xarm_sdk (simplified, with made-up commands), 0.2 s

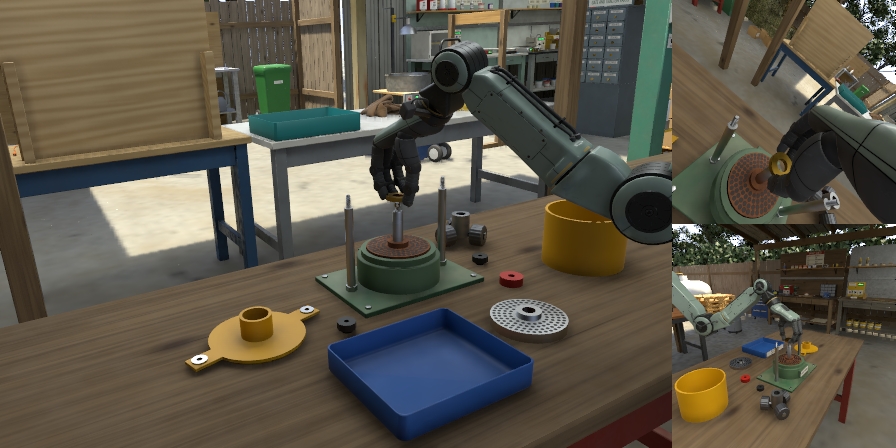R 758 18 181, 4 -1 -100, 96 -29 4, 36, tips 20 24 149, 28 80 150, 5 79 151, -16 72 145. Camera 217 865 459, 60 -74 -32, -79 -62 -4
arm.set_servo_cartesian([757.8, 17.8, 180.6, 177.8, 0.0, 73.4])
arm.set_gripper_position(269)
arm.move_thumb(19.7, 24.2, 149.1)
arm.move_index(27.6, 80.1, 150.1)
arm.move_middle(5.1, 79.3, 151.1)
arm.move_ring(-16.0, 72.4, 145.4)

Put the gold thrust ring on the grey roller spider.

arm.set_servo_cartesian([761.1, 12.3, 194.8, 178.0, 0.0, 73.4])
arm.set_gripper_position(157)
arm.move_thumb(19.8, 36.7, 147.1)
arm.move_index(27.3, 74.1, 148.7)
arm.move_middle(4.8, 73.8, 149.5)
arm.move_ring(-16.0, 73.2, 145.4)
